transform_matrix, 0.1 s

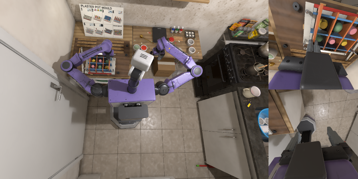R 381 -247 229, 0 0 -100, 0 -100 0, 94. L 429 177 132, 0 0 -100, 7 100 0, 5. Base. Camera -181 78 1193, 26 -11 -96, -7 -99 10
right matrix: 1.000 -0.003 0.003 0.381 -0.003 -1.000 -0.001 -0.247 0.003 0.001 -1.000 0.229; gripper: 0.094
left matrix: -0.997 0.072 0.003 0.429 0.072 0.997 0.000 0.177 -0.003 0.000 -1.000 0.132; gripper: 0.005
base: 0.000 0.000 0.000

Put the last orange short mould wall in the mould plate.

right matrix: 1.000 -0.003 0.003 0.380 -0.003 -1.000 -0.001 -0.247 0.003 0.001 -1.000 0.229
left matrix: -0.997 0.072 0.003 0.430 0.072 0.997 0.000 0.177 -0.002 0.000 -1.000 0.123; gripper: 0.000
